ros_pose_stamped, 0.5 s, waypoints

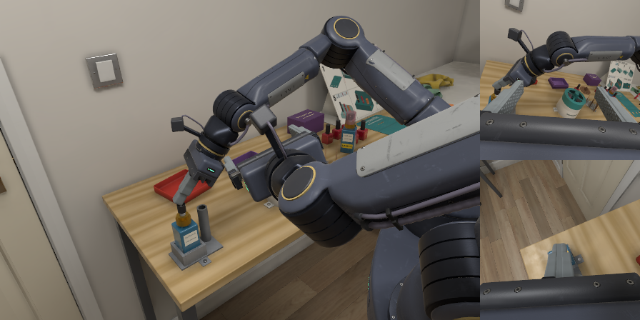R 573 112 164, 44 44 -78, 71 -71 0, 0. L 367 122 323, 63 -76 -16, -70 -65 30, 110. Base. Camera 162 572 564, 43 -77 -47, -89 -45 -7
right_pose: {position: {x: 0.5727, y: 0.1121, z: 0.1641}, orientation: {x: -0.872, y: -0.362, z: -0.304, w: 0.125}}
right_gripper: {position: 0.0000}
left_pose: {position: {x: 0.3667, y: 0.1218, z: 0.3229}, orientation: {x: 0.731, y: -0.214, z: 0.538, w: 0.361}}
left_gripper: {position: 0.1100}
base: {forward: 0.0000, left: 0.0000, turn_left: 0.000}

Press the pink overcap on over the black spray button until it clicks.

right_pose: {position: {x: 0.5734, y: 0.1121, z: 0.1725}, orientation: {x: -0.877, y: -0.363, z: -0.291, w: 0.119}}
right_gripper: {position: 0.0400}
left_pose: {position: {x: 0.3683, y: 0.1219, z: 0.3232}, orientation: {x: 0.731, y: -0.214, z: 0.538, w: 0.361}}
base: {forward: 0.0004, left: -0.0009, turn_left: 0.001}
